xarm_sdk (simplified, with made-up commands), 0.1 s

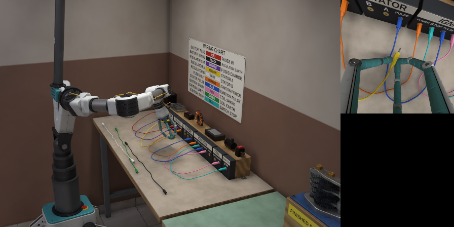R 563 -346 86, 33 -13 -93, -37 -93 0, 5, tips 0 -18 198, 5 1 200, -2 2 198. Base. Camera -429 -2183 997, 44 83 -34, 88 -47 0
arm.set_servo_cartesian([562.9, -345.8, 85.5, 179.9, -20.9, -21.5])
arm.set_gripper_position(22)
arm.move_thumb(0.0, -18.1, 197.8)
arm.move_index(5.1, 1.4, 199.9)
arm.move_middle(-1.9, 1.8, 198.3)
base.move(0.0, 0.0, 0.0)

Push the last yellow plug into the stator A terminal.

arm.set_servo_cartesian([623.8, -312.2, 75.0, 180.5, -20.9, -8.7])
arm.set_gripper_position(162)
arm.move_thumb(0.0, 4.9, 189.8)
arm.move_index(-28.9, -16.6, 180.9)
arm.move_middle(28.1, -16.2, 181.3)
base.move(0.2, -0.1, 0.0)
